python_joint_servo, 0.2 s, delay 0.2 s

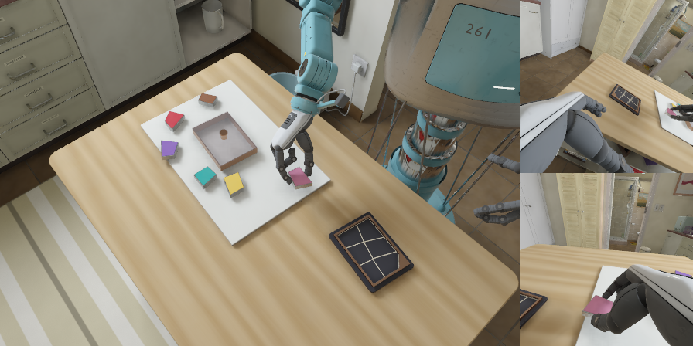R joints -28 28 3 130 2 -49 81, 368 -305 881, 43 42 -80, 70 -71 0, 18, tips 15 23 125, 15 69 126, 6 44 65. L joints -1 45 -31 132 47 -46 73, 308 70 939, -21 -85 -49, -93 2 36, 96, tips 15 12 123, 21 -106 124, 4 -106 125. Torso joints 373. Base. Camera 900 -203 1667, -53 -19 -82, -33 94 0
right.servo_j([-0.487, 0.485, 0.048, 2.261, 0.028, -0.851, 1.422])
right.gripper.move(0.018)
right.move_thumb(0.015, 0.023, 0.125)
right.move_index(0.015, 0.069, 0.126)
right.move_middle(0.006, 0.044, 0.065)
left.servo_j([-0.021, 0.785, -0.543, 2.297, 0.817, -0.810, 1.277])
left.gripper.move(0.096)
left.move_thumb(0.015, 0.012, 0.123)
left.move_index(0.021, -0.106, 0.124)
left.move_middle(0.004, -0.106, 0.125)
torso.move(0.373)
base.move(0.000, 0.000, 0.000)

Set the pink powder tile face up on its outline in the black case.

right.servo_j([-0.398, 0.744, -0.051, 2.181, 0.307, -0.702, 1.297])
right.gripper.move(0.003)
right.move_thumb(0.015, 0.031, 0.123)
right.move_index(0.016, 0.061, 0.124)
